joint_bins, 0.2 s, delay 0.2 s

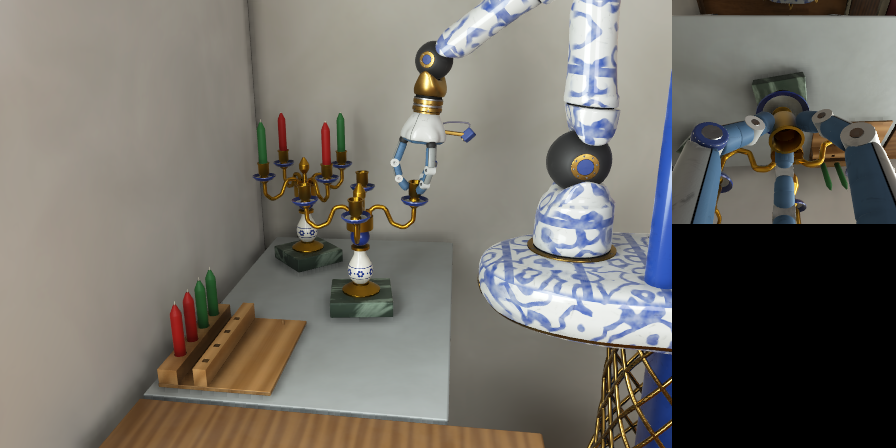R joints -4 -6 -21 132 4 48 -82, 361 -78 1076, 13 6 -99, 47 87 11, 24, tips 0 -18 148, 18 11 147, -18 11 147. Torso joints 586. Base. Camera 258 1178 1395, 21 -93 -30, -98 -21 -3

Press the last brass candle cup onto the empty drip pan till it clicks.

128 128 128 128 128 128 128 44 128 128 129 129 128 129 128 128 128 128 128 128 128
